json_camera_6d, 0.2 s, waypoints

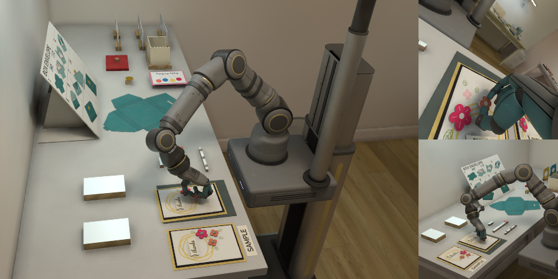R -37 167 1284, -8 81 58, 97 19 -13, 9, tips 14 24 90, 15 53 91, 5 37 59. Base. Camera 900, 7 -81 -58
{"arm": {"position": [-0.037, 0.167, 1.284], "rotation": [0.218, -0.557, 0.802, 0.973, 0.190, -0.132], "gripper": 0.009, "thumb": [0.014, 0.024, 0.090], "index": [0.015, 0.053, 0.091], "middle": [0.005, 0.037, 0.059]}, "base": [0.000, 0.000, 0.000]}

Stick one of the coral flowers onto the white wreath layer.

{"arm": {"position": [-0.037, 0.172, 1.289], "rotation": [0.234, -0.554, 0.799, 0.969, 0.200, -0.146], "gripper": 0.007, "thumb": [0.014, 0.024, 0.090], "index": [0.015, 0.052, 0.091], "middle": [0.005, 0.037, 0.059]}, "base": [0.000, 0.000, 0.000]}
